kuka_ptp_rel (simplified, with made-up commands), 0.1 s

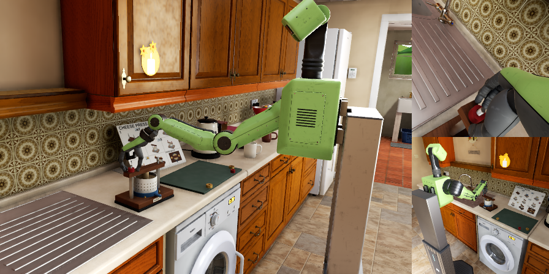R joints 51 -12 56 -71 -12, 717 -6 165, 0 1 -100, 94 33 0, 35, tips 15 22 124, 24 73 125, 6 71 125, -10 41 60. Torso joints 922. Base. Camera -39 1105 605, 36 -91 -22, -93 -37 4

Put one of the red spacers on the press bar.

GRIP(36.2)
SET_index({index_x 0.0, index_y -1.1, index_z 0.7})
SET_ring({ring_x 0.5, ring_y -0.3, ring_z 1.3})
